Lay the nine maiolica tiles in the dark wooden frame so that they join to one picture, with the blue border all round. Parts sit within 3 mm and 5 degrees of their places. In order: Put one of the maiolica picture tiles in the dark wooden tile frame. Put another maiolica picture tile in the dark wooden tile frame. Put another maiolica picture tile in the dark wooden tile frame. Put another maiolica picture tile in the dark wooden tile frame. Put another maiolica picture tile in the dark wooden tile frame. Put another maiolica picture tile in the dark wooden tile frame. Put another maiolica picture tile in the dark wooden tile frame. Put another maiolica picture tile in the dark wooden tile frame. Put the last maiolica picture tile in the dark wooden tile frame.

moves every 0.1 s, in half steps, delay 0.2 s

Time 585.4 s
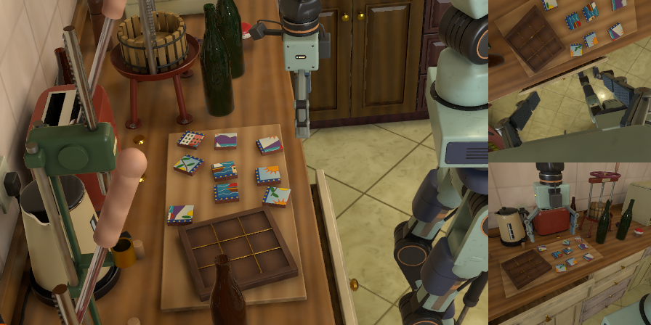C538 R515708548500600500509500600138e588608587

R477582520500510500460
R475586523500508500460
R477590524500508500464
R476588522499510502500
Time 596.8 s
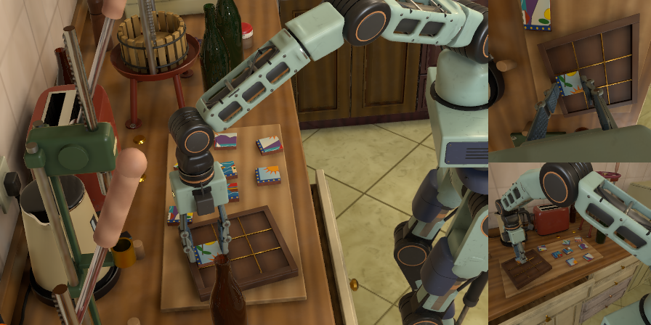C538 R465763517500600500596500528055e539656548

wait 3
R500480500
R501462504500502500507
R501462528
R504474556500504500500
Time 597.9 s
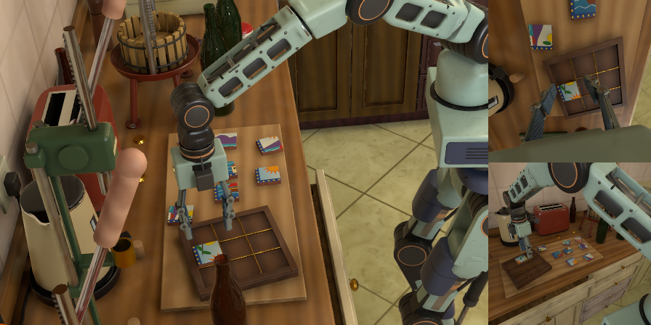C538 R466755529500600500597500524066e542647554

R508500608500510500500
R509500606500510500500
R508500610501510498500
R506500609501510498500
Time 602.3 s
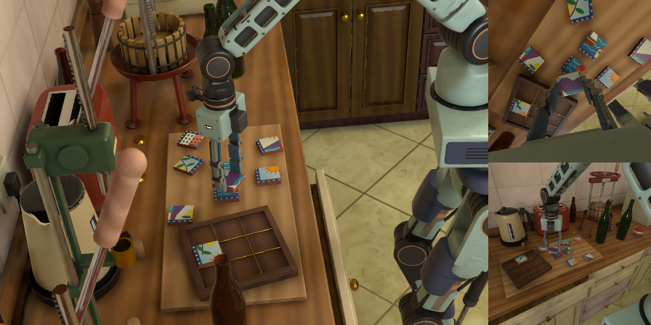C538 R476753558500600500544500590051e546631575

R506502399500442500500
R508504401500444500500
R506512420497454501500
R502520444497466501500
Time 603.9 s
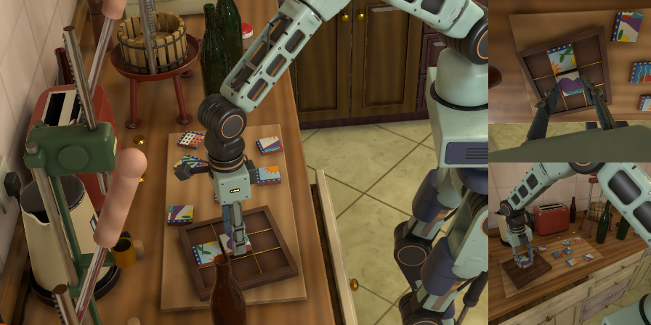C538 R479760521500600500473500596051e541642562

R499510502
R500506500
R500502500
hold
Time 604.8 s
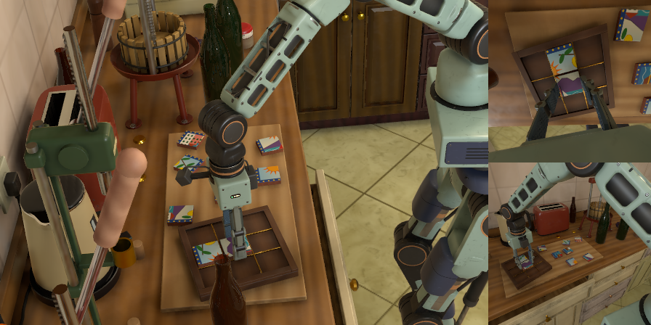C538 R479763521500600500473500596054e540643561

hold
hold
R500480500
R499462504500502500507
R492462523500508500500
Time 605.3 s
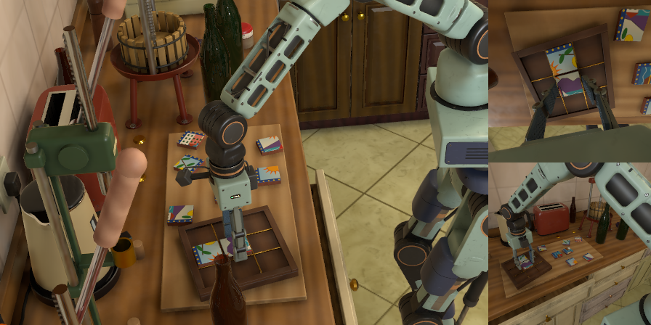C538 R479763521500600500473500596059e540643561

R482476549501516498500
R472488573500522500500
R469496587500528500500
R468500590500530500500
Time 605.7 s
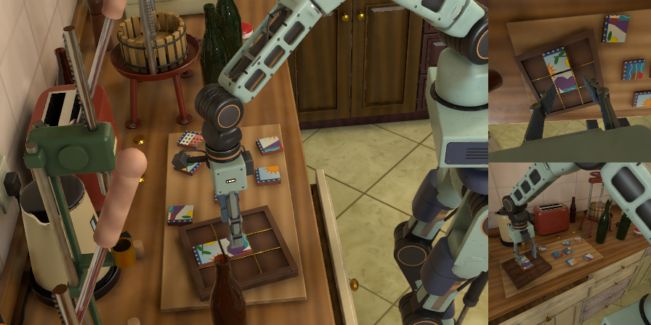C538 R477756526500600500479500598066e542640564

R465500592500530500500
R465500594500532500500
R465500594500532500500
R466500590500530500500
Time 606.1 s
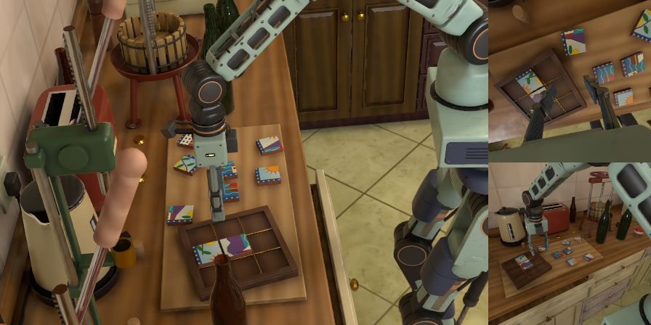C538 R470755546500600500500500600066e540638572

R466500590502530501500
R467500594502530501500
R468500590500530500500
R465502592500532500500
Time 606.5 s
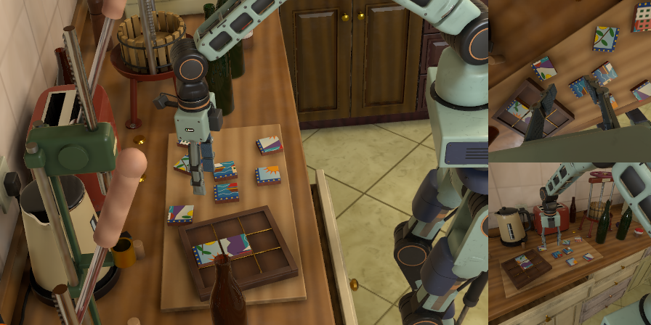C538 R462755567500600500525500597066e536640580

R467506586500530500500
R473514573502524501500
R480520553502516501500
R489520528500508500500
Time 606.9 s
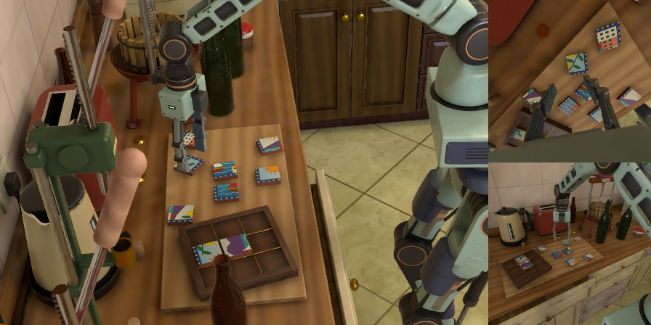C538 R454756586500600499547500589066e532644588

R496516513500504500500
R499508504
hold
R501500498
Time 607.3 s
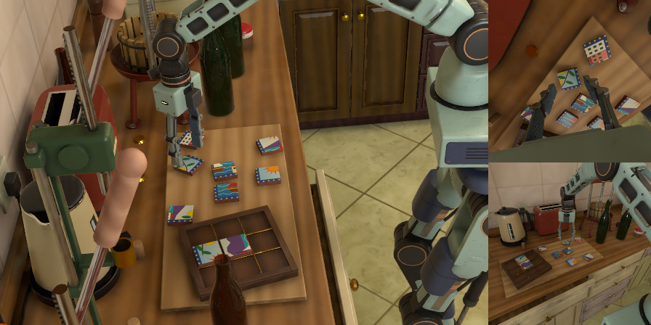C538 R451760594501600500554500584066e529648591

hold
R498502499
R498514499
R498528499
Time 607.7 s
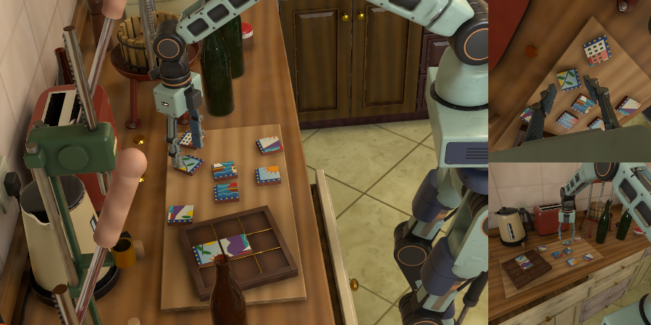C538 R451760594500600500554500584066e529648591

R500532500
R500524500
R500512500
R500504500499500502477
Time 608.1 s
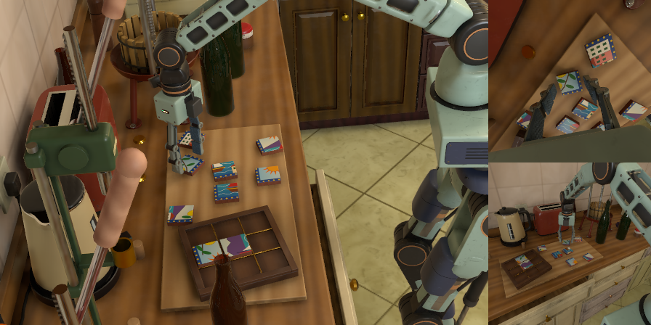C538 R451765594501600500554500584066e527651591

hold
R503500499
hold
hold
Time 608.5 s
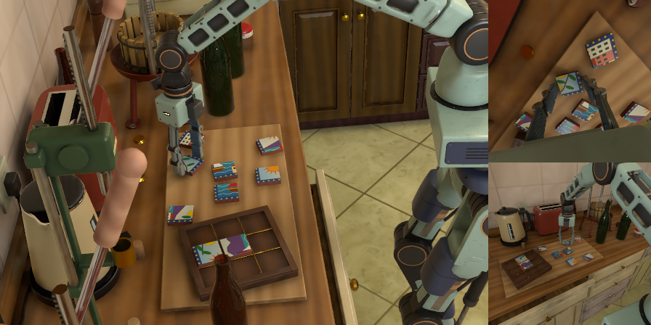C538 R451766594500600500554500584054e527651591

hold
hold
hold
R500472500
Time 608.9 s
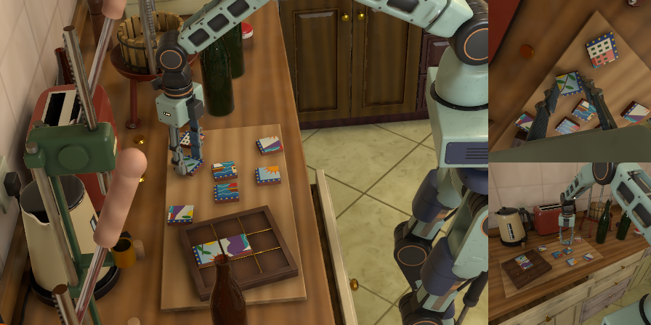C538 R451766594500600500554500584051e527651591

R501446498500498500500
R504434482500480500500
R506446464501460498500
R507468448501442498500
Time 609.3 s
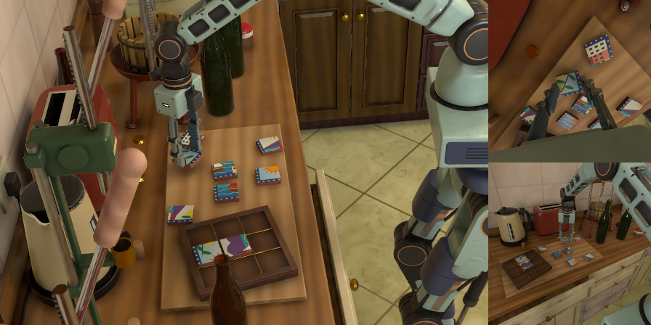C538 R452759593500600500551501586051e529648591

R509486435500430500500
R510498432500426500500
R511498430500422500500
R511500430500424500500
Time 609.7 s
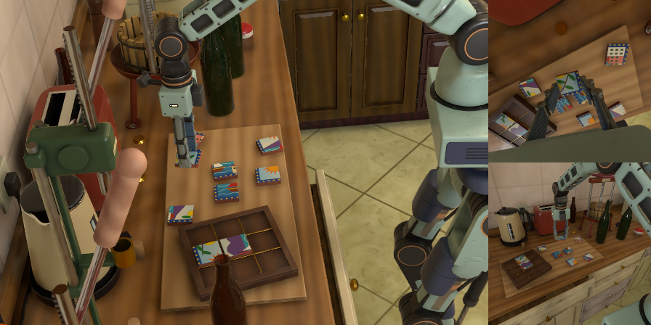C538 R453753581500600500507500600051e532644589

R511500430500424500500
R510500432500424500500
R508498431498424499500
R510498432498424499500
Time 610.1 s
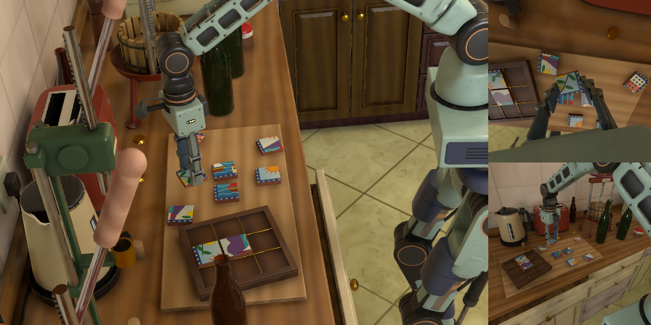C538 R456753565500600500450500587051e532643585

R510500432500424500500
R511500430500424500500
R511500430500424500500
R510502432500424500500
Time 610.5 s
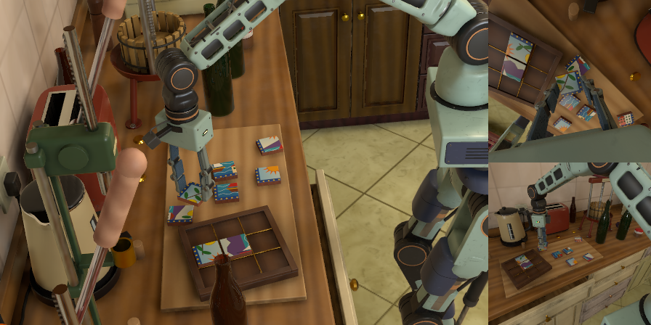C538 R458753550500600500410500544051e532645582

R509504434500428500500
R508512446498440499500
R507520460498456499500
R503520478499474502500
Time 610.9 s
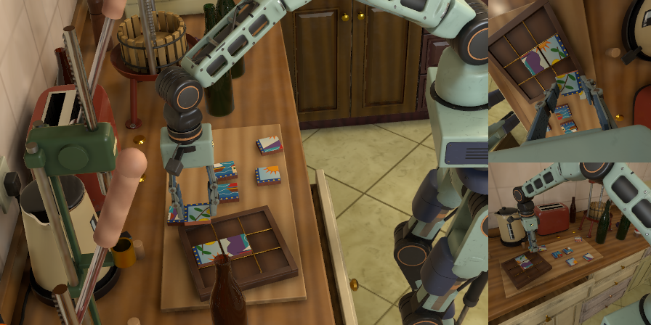C538 R460753535501600500401501489051e530649578

R501516490499488502500
R501508498
hold
hold
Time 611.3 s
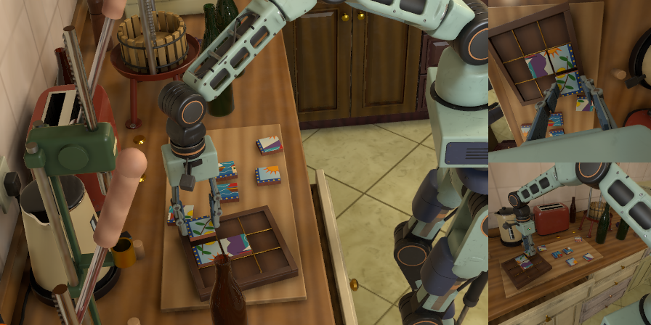C538 R461758531500600500404500473051e529652576

hold
R501506498
R501512498
R501516498
R502516501
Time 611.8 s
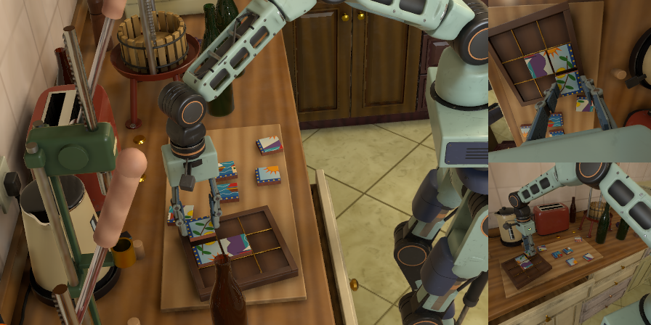C538 R461758531500600499404500473051e528653576

R501514503
R499512502500498500500
hold
R500502500500500500500
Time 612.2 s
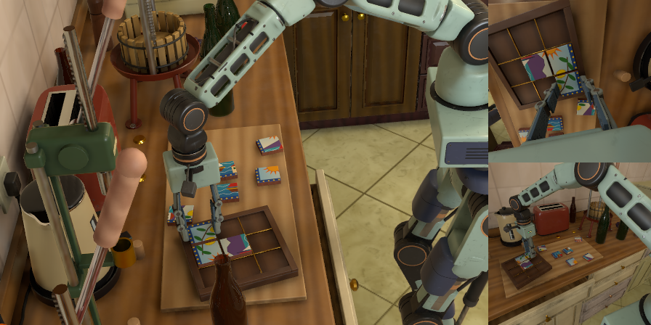C538 R461762531500600499404500473051e528654576

hold
hold
R500502500500500500510
R500502500500500500508
hold
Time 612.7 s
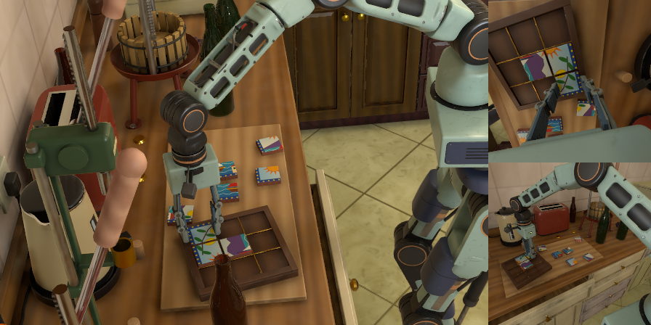C538 R461762531500600499404500472051e527655576

hold
hold
hold
R500480500
R497462503500502500507
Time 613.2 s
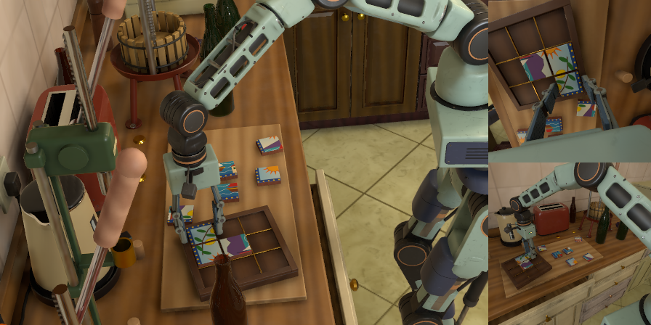C538 R461763531500600499404500472059e527655576

R487462521500510500500
R475476542501518498500
R461490565500528500500
R456502576500534500500
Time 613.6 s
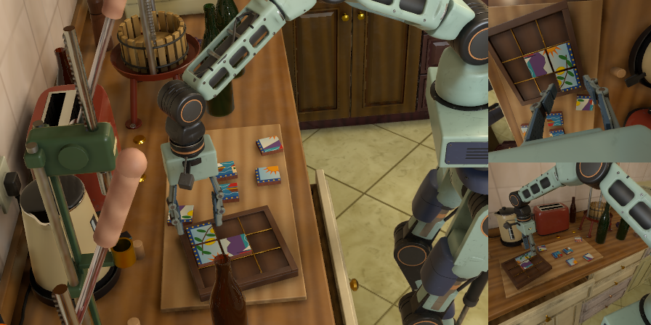C538 R460757533500600499403500475066e528652577

R460512569500530500500
R472522547500520500500
R485522527500512500500
R492516510
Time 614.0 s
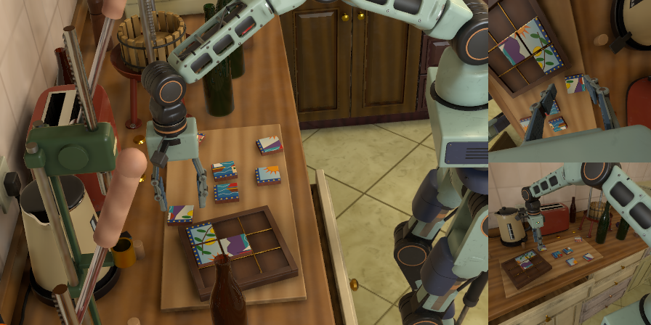C538 R451756548501600499400501497066e526655582

R497510503
hold
hold
hold
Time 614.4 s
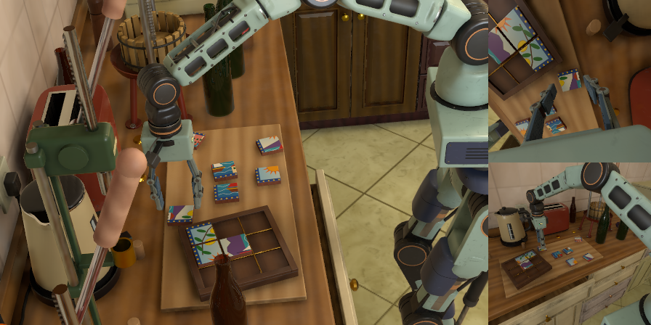C538 R449760551501600499400501503066e524658583

R500514500
R500528500
R500530500
R502522501
